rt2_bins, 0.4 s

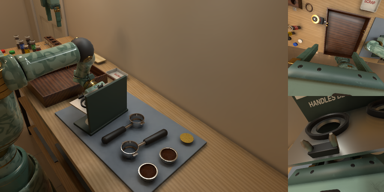R 496 -216 51, 18 -91 -38, -98 -20 -1, 60. L 466 235 337, -1 1 -100, 0 -100 -1, 110. Base. Camera 45 -960 694, 55 61 -56, 76 -65 4

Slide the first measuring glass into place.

0 124 143 129 128 128 128 116 128 128 128 128 128 128 0 128 128 128
